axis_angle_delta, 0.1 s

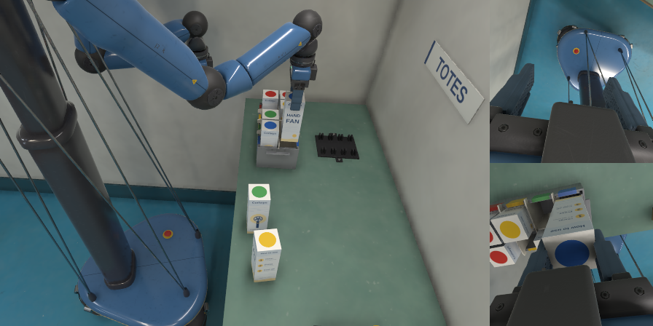R 565 17 260, 0 0 -100, -26 -97 0, 55. L 295 215 199, 0 0 -100, 0 -100 0, 94. Base. Camera 238 -764 806, 16 69 -70, 98 -20 3

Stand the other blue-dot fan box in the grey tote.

right position: 0.0 0.0 -0.2; rotation: -0.02 0.03 1.00 0.5; gripper: 4.9
left position: 0.0 0.0 0.0
base: 0.0 0.0 0.0
